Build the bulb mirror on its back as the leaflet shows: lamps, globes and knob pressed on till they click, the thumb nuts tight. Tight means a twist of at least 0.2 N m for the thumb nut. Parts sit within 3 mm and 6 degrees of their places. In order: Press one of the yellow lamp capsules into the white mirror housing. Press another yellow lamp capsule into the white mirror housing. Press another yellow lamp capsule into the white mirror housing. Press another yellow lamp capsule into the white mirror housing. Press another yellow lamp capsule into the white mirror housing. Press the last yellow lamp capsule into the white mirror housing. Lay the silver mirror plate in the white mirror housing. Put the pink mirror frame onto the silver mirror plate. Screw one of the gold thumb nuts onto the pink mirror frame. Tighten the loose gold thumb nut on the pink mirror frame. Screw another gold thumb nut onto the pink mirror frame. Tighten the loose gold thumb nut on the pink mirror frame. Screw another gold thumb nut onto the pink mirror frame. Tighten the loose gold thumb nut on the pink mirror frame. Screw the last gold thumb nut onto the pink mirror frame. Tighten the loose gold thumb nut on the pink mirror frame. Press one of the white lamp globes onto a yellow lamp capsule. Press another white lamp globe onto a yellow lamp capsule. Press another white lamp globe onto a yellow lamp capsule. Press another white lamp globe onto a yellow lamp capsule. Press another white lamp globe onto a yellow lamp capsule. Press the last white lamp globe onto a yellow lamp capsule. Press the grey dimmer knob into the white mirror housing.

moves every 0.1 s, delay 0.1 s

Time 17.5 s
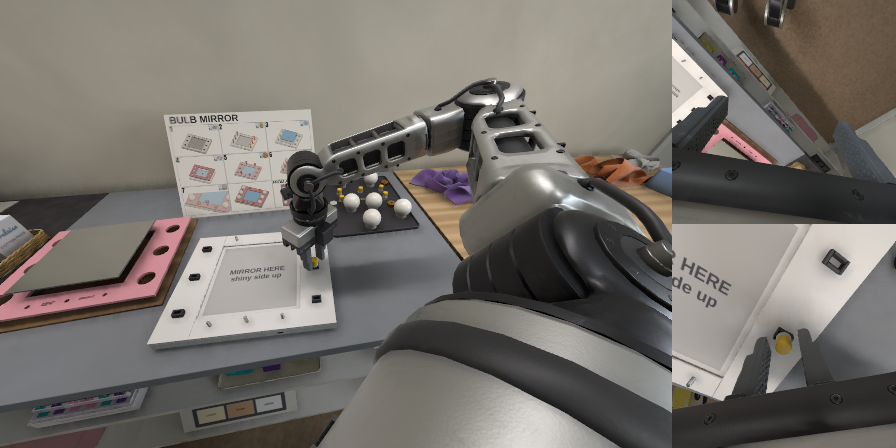C539 R488597336500600501562500578030e557523343 L419511236500600500432500427110e402488174 E452539

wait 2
R500491500
R501481502
R509477513
R518480526
R525489537
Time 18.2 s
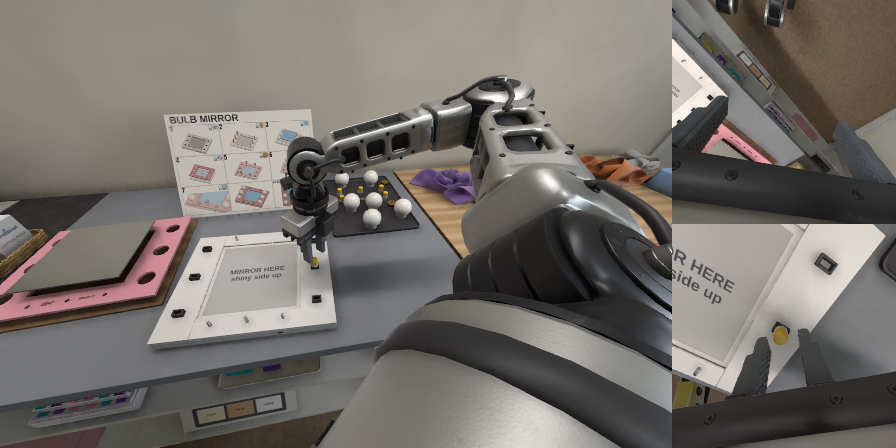C539 R490590339500600501562500578030e563523341 L419511236500600500432500427110e402488174 E452539

R529496543500499500500
R531500545
R532500546
R532500546500499499500
R531500546
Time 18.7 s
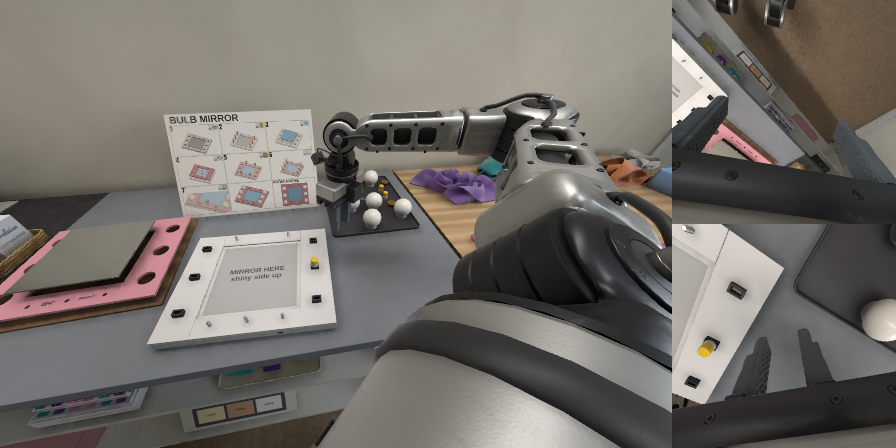C539 R506587362499600500561500579030e574528336 L419511236500600500432500427110e402488174 E452539

R531500546
R531500546501499500500e500497498
R531500546
R530499546
R531501546
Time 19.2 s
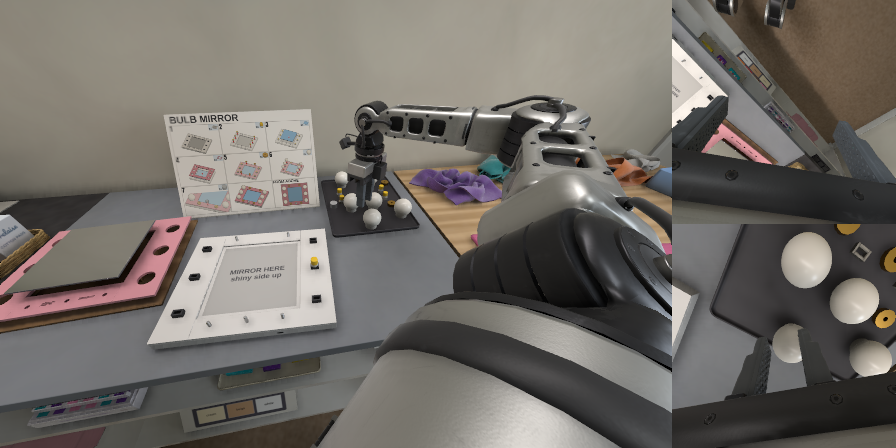C539 R523587387499600500560500580030e574527336 L419511236500600500432500427110e402488174 E452539

R530500546500499500500
R529500546
R527500543
R522500534
R514500523501499499500
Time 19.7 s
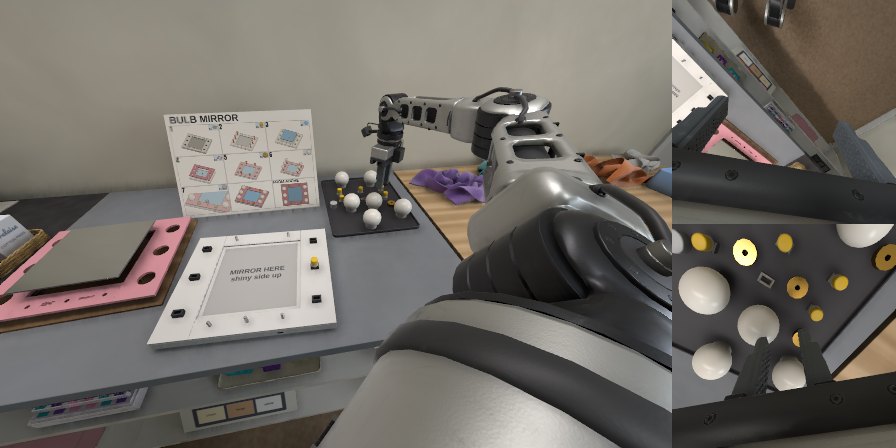C539 R540588409499600499560501580030e561526342 L419511236500600500432500427110e402488174 E452539

R506500512
hold
hold
hold
R500508501
